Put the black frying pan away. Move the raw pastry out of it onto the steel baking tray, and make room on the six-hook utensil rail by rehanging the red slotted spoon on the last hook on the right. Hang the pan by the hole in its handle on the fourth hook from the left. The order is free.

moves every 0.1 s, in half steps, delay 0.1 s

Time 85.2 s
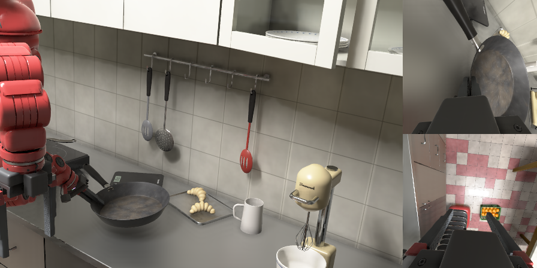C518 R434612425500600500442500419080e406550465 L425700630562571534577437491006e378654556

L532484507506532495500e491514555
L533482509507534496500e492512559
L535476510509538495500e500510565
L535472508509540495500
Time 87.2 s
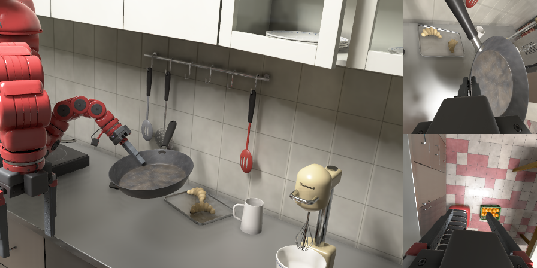C518 R434613425500600500442500419080e406550464 L462654630569570482538444426006e377636625

L551390496e543398574
L550390498498498494500e544392565
L548390499e547394557
L548388502498496494500e555398548
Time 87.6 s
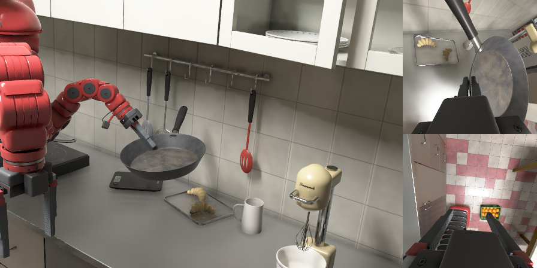C518 R434612425500600500442500419080e406550464 L472636630568571482538444426006e384616640

Re502498499 L547388503496496493500e556406537
Re503498497 L542392504496494493500e557412528
Re503498497 L538398505496494493500e556424521
Re503500500 L532408504e554436515
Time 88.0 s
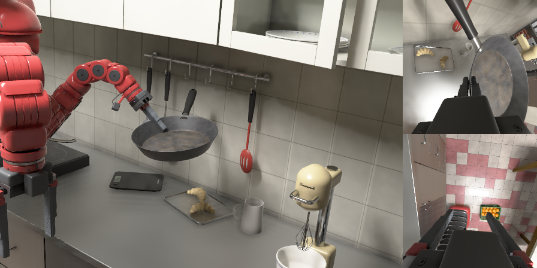C518 R435612425500600500442500419080e406550464 L479622630569571484540445427006e391604644

L527418504495496494500e547440513
L523428502495496494500
L518438503
L515446503496496493500
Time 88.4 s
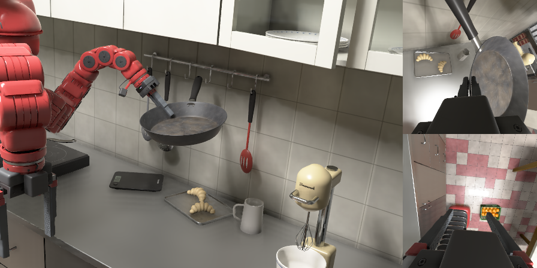C518 R434613425500600500442500419080e406551464 L484610631569570485541444428006e398593646

L510458502
L506464501
L502476499496498495500
hold
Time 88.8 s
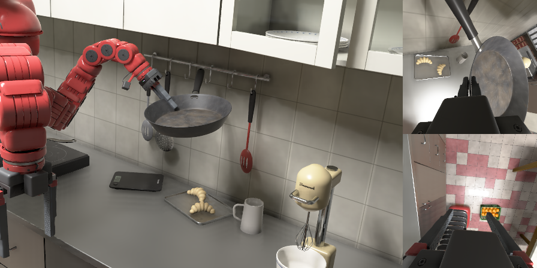C518 R434612425500600500442500419080e406551464 L487604632570570486542444428006e401589646

hold
L496492498493500495500
L496492498492502496500
hold
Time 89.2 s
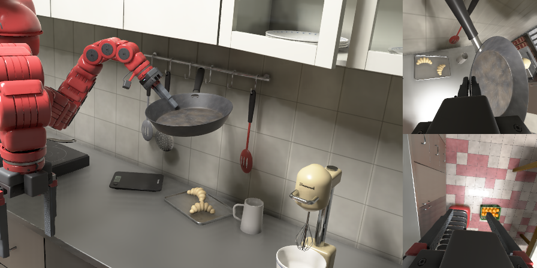C518 R434613425500600500442500419080e406551464 L487603632570570487542444429006e402588646

L494492499493500498500
hold
hold
L496492498493500495500
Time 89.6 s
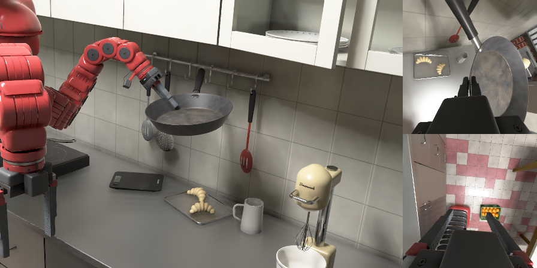C518 R434613425500600500442500419080e406551464 L487603632570570486543444429006e403588647

hold
hold
L498494501
L502496506492498496500
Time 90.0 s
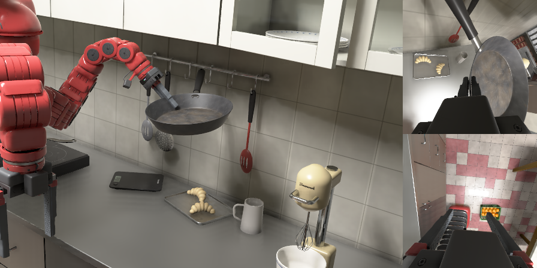C518 R434612425500600500442500419080e406551464 L487603632570570485542443430006e403588647

L508500509492496496500
L510500512489494496500
L510500512
L508498509491498495500
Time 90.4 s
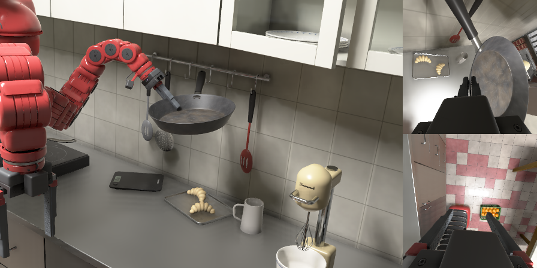C518 R434613425500600500442500419080e406551464 L489605634570570485544441432006e404589646

L504496505493498495500
L498494501
hold
hold
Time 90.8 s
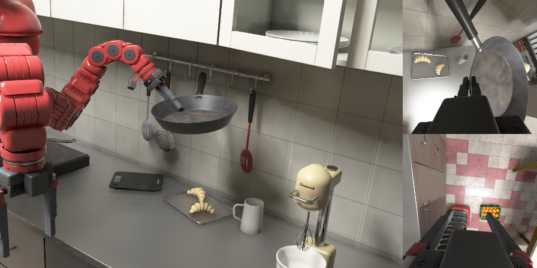C518 R434612425500600500442500419080e406551464 L490605635570570485545440434006e405590646

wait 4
L492490496
hold
hold
L493492498
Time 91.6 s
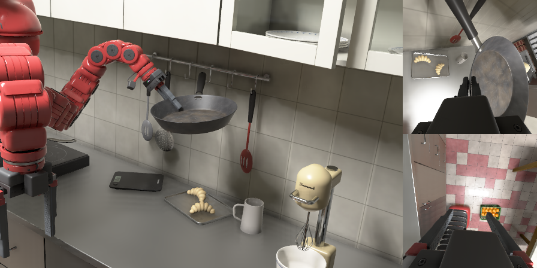C518 R434612425500600500442500419080e406551464 L490605635570570485545440434006e405590646

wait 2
L500494503
L504494507
L506496508
L506498508
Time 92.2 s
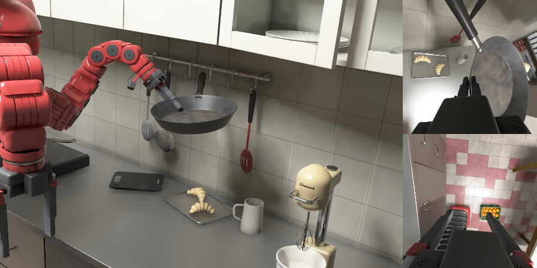C518 R434612425500600500442500419080e406551464 L490605635570570485545440434006e405590646

L506498508
L506500508
L502502506
L500504503
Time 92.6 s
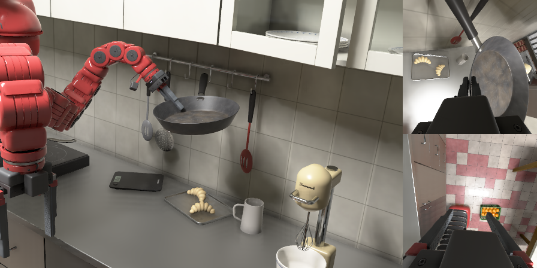C518 R434613425500600500442500419080e406551464 L492606637570570485545440433006e407591646

L497506503
L496504501
L496504501
L497504500
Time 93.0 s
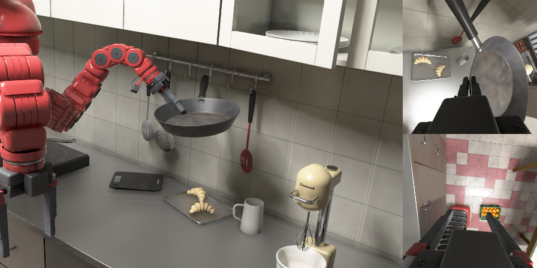C518 R434612425500600500442500419080e406551464 L493609637570570485545440434006e407593646

L497500500
hold
hold
hold
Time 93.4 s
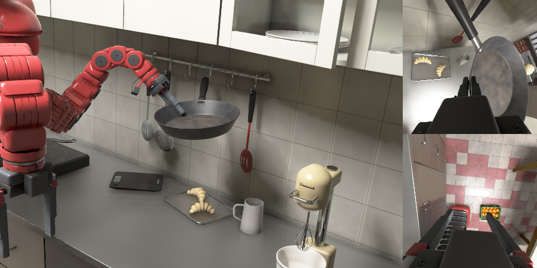C518 R434612425500600500442500419080e406551464 L493610638570570485545440434006e407594646

hold
L491498502499502496500
L488504507502504496500
L482514515506508495500
L478522521509510495500
L476528528513512494500
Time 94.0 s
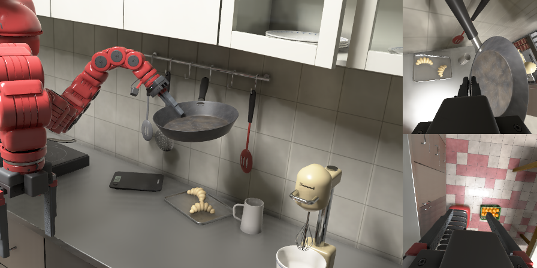C518 R434613425500600500442500419080e406551464 L492612639570570485544442431006e406595646

L476532530516514494500
L477536538519514492500
L477540545522514492500
L480540548524514491500
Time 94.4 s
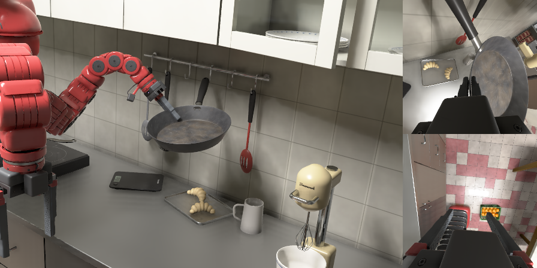C518 R434612425500600500442500419080e406551464 L489618644569571488537450422006e402599646

L480542551525514492500
L480542551525514492500
L482540551525514492500
L485538551526514491500
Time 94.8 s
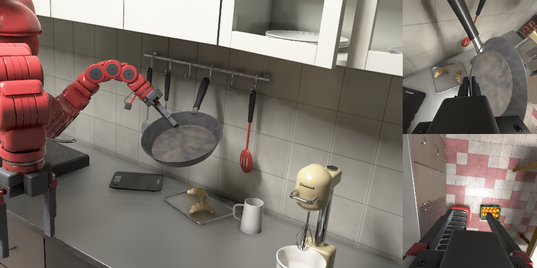C518 R434612425500600500442500419080e406551464 L486626652571570494529463411006e397605646

L489534553525514490500
L493532555527514488500
L498532557525514487500
L500532557525512487500
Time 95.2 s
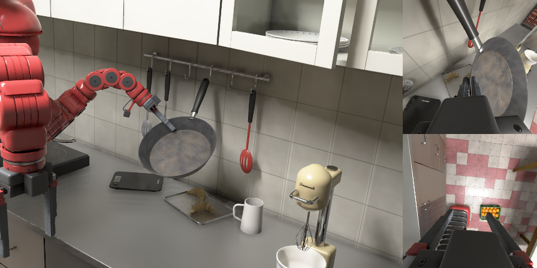C518 R434612425500600500442500419080e406551464 L485633661573568500520479404006e394610645

L504528559527512485500
L507524559527510485500
L510522559527510485500
L516520557526508484500
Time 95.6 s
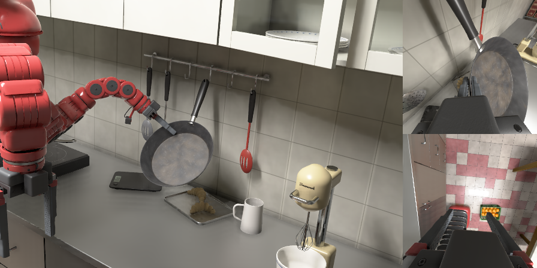C518 R434612425500600500442500419080e406551464 L487639671578563507513495401006e393617644

L519520557526508484500
L520516556524506482500
L521512553524506485500
L521506547521504485500
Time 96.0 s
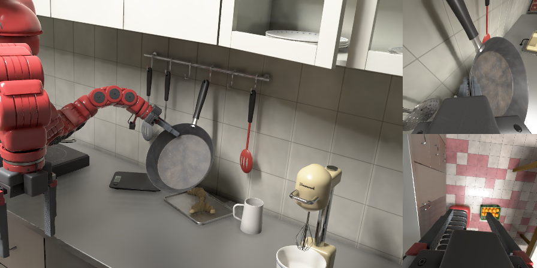C518 R434612425500600500442500419080e406551464 L490644681583555514509511401006e395623643

L522504542518504485500
L522500539516504484500
L523498538514504483500
L525496539514504486500
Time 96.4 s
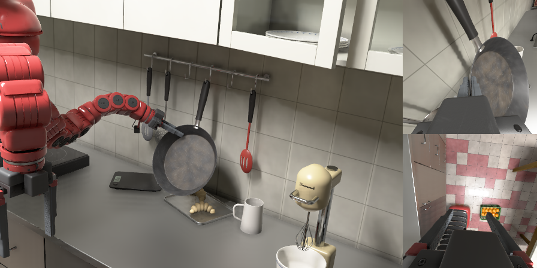C518 R434612425500600500442500419080e406551464 L495646690587545519508525404006e400628643

L526492538516504484500
L526492541516504484500
L526492538514504483500
L525494536514502483500
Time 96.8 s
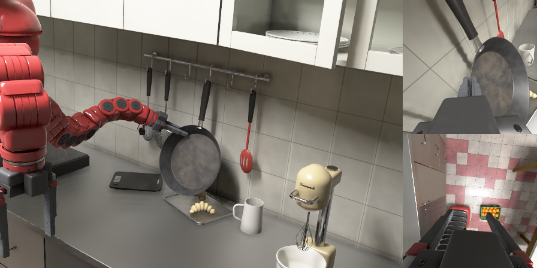C518 R435612425500600500442500419080e406551464 L499647697590537522508535407006e405630644

L522494536514502486500
L520492530511502488500
L515492521508502491500
L507492512
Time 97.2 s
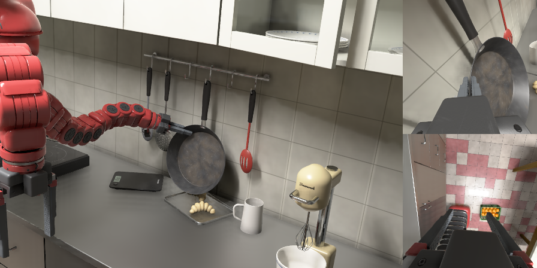C518 R434612425500600500442500419080e406551464 L503647702593529524510543410006e409631646

L502492506
hold
L500494500496500498500
hold
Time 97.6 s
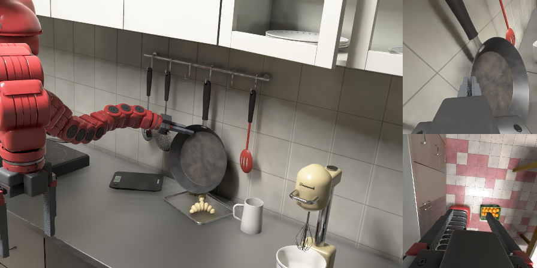C518 R434612425500600500442500419080e406551464 L504647704594526524510545411006e410631647

hold
hold
L497496500503500503512
hold
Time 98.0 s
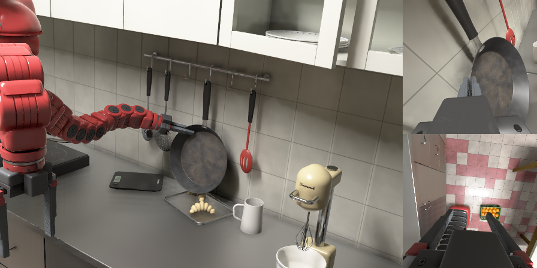C518 R434612425500600500442500419080e406551464 L504647704594526523510545411006e411631647

hold
hold
L497498500499500498510
hold
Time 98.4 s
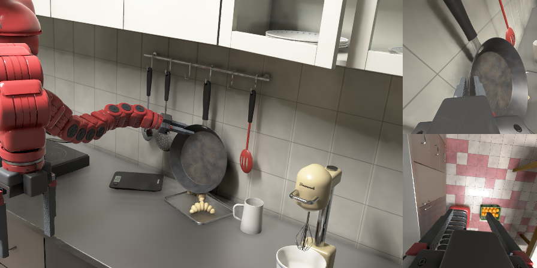C518 R434612425500600500442500419080e406551464 L504647704593527524509546412018e411630647

hold
L496496498500500500500
L490496498
L481492495
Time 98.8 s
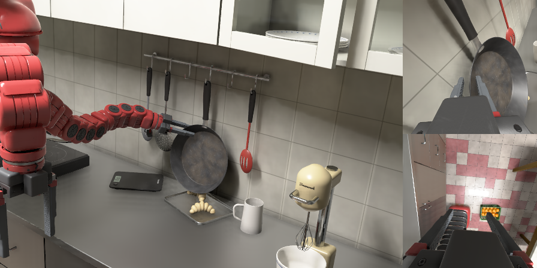C518 R434612425500600500442500419080e406551464 L504647704594526523509546412028e411631647

L465488492
L449482488
L435480484
L425478479
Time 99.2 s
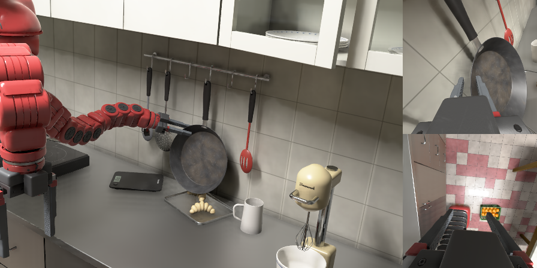C518 R434612425500600500442500419080e406551464 L499646702593527524509546412028e404633646

L419478471
L413476463
L412480456
L416480455
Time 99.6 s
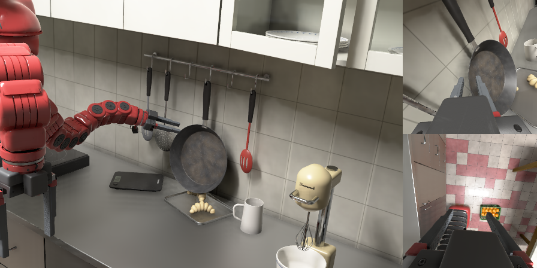C518 R434612425500600500442500419080e406551464 L488643699593527524509546412028e394635643

L428484461e426504476
L445486471
L462492482
L478494489
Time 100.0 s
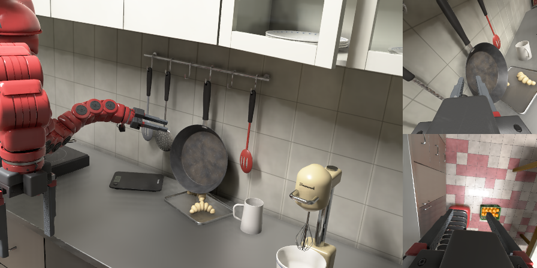C518 R434612425500600500442500419080e406551464 L477640692593527524509546412028e382636639

hold
hold
hold
hold
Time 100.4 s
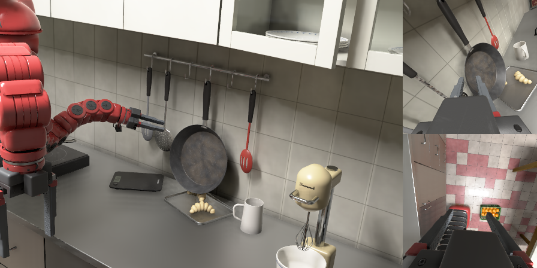C518 R434612425500600500442500419080e406551464 L474640691593527524509546412028e379636639

hold
hold
hold
hold
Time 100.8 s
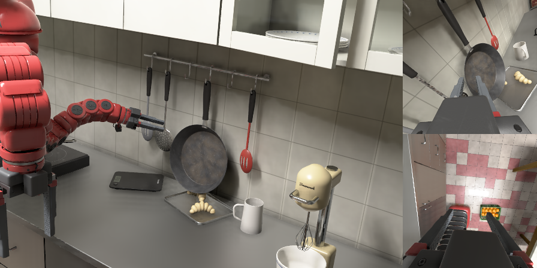C518 R434612425500600500442500419080e406551464 L474640691593527523509546412028e379636639

hold
hold
hold
hold
hold
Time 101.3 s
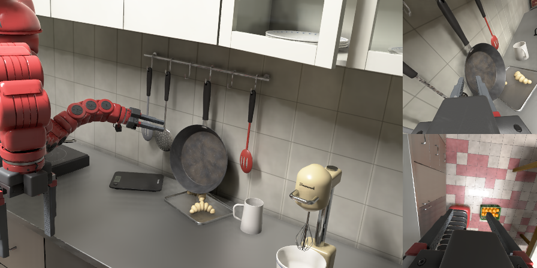C518 R434612425500600500442500419080e406551464 L474640691593527523509546412028e379636639

hold
hold
hold
hold
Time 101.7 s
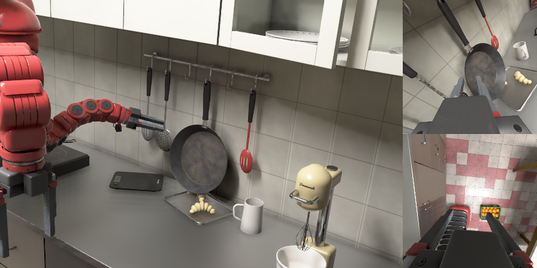C518 R434612425500600500442500419080e406551464 L474640691593527523509546412028e379636639

hold
hold
hold
hold
